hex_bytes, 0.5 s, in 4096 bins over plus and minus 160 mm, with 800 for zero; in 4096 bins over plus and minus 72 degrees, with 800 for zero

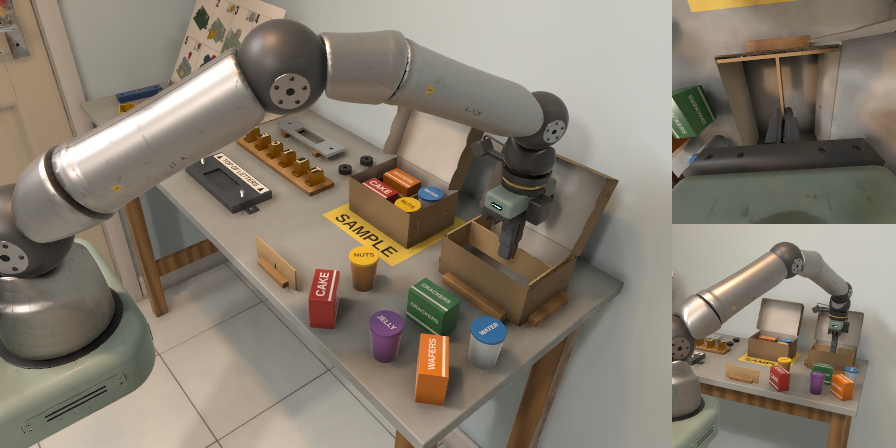R 272 542 679, 0 100 0, 78 0 62, 2. Base. Camera 610, 0 59 81, 100 0 0

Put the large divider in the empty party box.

7FB7FE992800800800FFF800800800
